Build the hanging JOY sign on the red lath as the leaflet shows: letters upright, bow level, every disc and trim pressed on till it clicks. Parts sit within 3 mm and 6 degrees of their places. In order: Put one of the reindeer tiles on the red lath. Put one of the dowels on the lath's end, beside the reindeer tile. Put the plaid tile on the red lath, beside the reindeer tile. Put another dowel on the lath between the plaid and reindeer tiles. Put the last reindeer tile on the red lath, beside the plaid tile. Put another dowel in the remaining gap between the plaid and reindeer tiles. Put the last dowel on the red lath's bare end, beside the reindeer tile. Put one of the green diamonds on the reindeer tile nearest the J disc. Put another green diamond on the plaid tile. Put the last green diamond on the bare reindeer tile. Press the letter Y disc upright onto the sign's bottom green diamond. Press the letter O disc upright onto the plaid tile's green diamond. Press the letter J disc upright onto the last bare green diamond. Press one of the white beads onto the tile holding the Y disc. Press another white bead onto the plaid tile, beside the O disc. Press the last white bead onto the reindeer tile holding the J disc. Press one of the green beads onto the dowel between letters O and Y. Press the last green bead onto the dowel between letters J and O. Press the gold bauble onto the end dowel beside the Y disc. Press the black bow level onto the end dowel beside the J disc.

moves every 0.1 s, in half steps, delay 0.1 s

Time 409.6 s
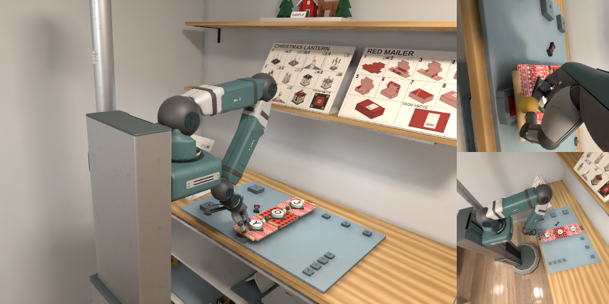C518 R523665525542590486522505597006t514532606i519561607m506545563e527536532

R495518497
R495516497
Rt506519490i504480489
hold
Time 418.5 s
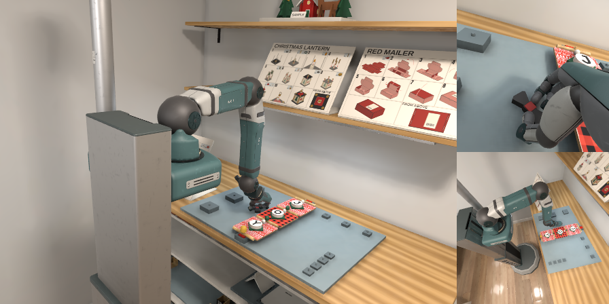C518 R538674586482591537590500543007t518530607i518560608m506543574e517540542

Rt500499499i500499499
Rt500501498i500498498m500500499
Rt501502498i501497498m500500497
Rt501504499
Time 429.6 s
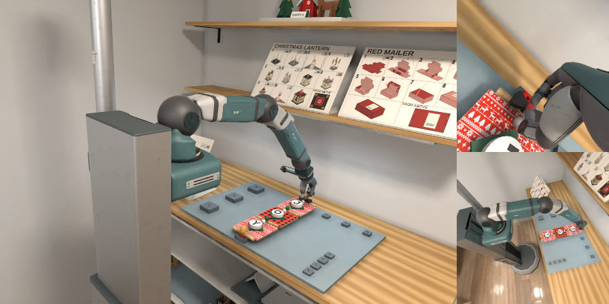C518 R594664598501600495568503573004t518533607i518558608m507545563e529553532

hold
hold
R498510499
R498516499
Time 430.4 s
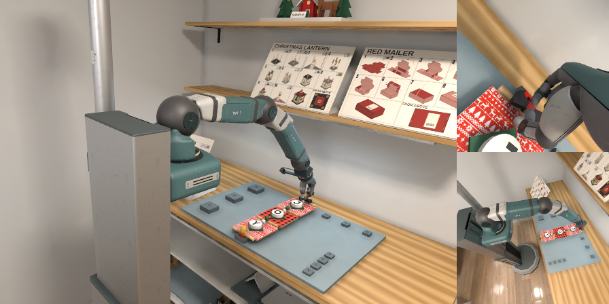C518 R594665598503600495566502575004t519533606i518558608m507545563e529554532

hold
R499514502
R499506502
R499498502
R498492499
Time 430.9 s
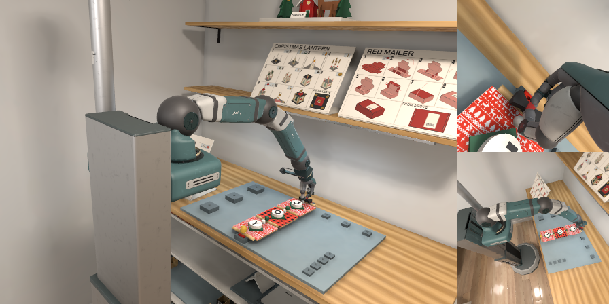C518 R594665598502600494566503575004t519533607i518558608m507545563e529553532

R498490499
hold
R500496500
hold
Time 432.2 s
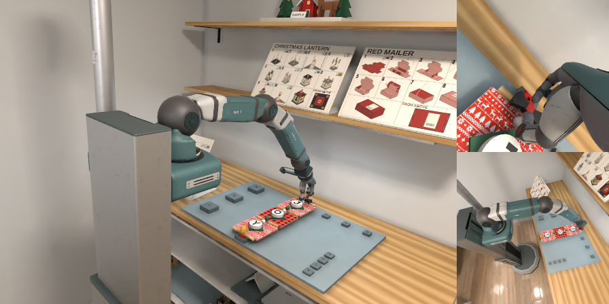C518 R594665599502600494566503575011t518528607i517565608m507544566e529552532

R500496500t499495499i500506499m500500506
R500478500t497488500i498513499
R500454497
R492424487499500502500t499493501i499507500m499500501
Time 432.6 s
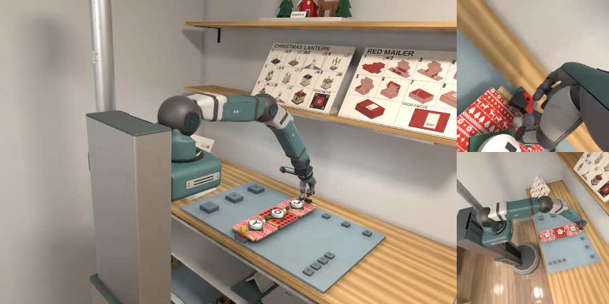C518 R594662599502600494566503575023t516521607i516574608m507543573e529548532

R481404475498502503500
R465402456497502505500t501499500m500500501
R451416441495504507500
R441432427494504508500
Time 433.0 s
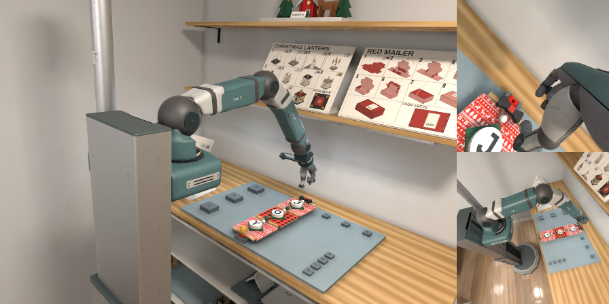C518 R589644592500600493567505574029t516516607i516578608m506543574e526524528

R436446421493506510500
R432456416493506510500
R431464413493508510500
R430472412493508510500
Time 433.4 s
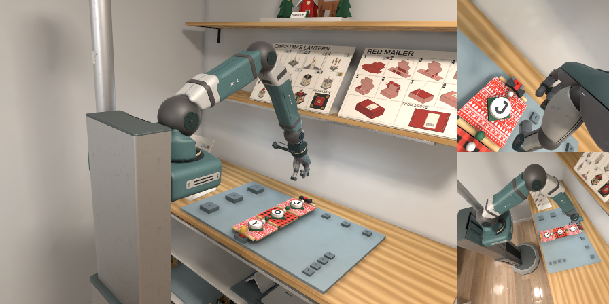C518 R575633576495599490570511571029t516516607i516578608m506543574e521505521

R428478411492508511500
R428484408492508511500
R428486408493508510500
R428492408493508510500
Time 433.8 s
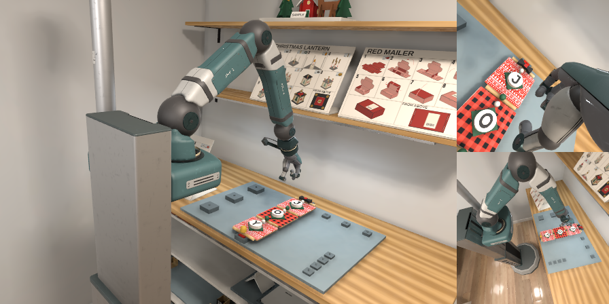C518 R560628557488598487573518566029t516516607i516578608m506543574e515493513

R428496408493510510500
R429506409493510510500
R434512417493510510500
R457510446
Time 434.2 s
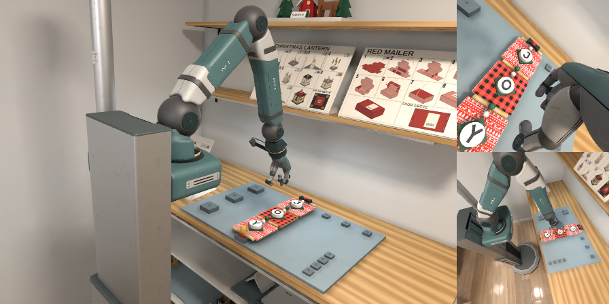C518 R545628539481597484576525561029t516516607i516578608m506543574e512487508

R483504479498504503500
hold
hold
hold
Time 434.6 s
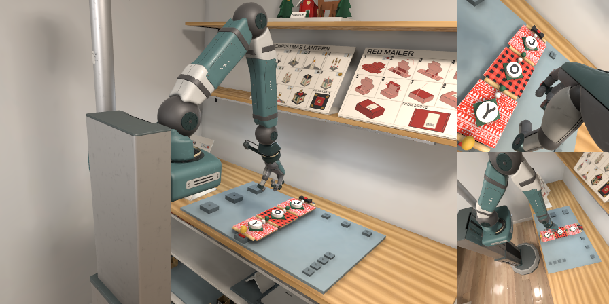C518 R541629534478596484577527558029t516516607i516578608m506543574e512486507

hold
hold
hold
hold
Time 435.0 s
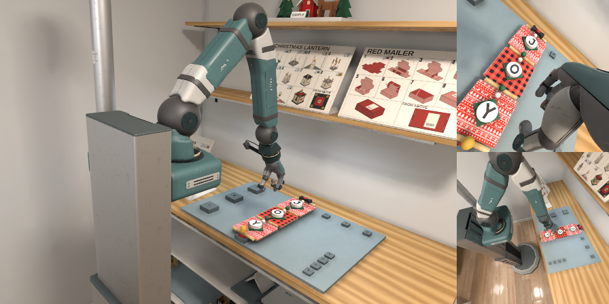C518 R541629534478596484577527558029t516516607i516578608m506543574e512486507

hold
hold
hold
hold
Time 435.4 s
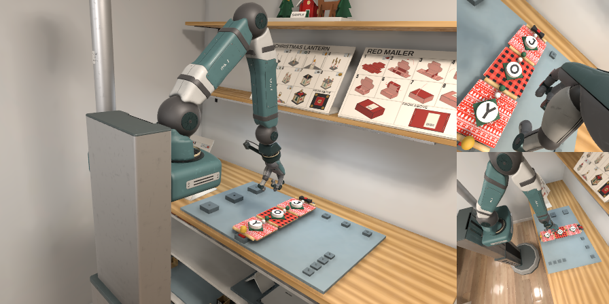C518 R541629534478596484576527558029t516516607i516578608m506543574e512486507

hold
hold
hold
hold
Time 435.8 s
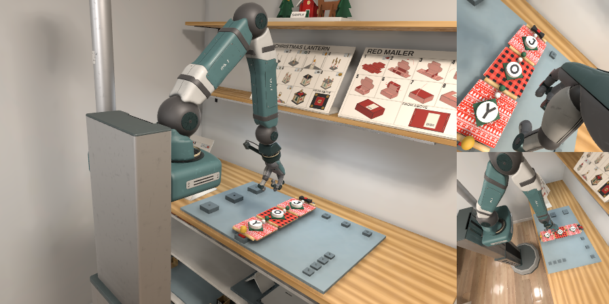C518 R541629534478596484576527558029t516516607i516578608m506543574e512486507

done
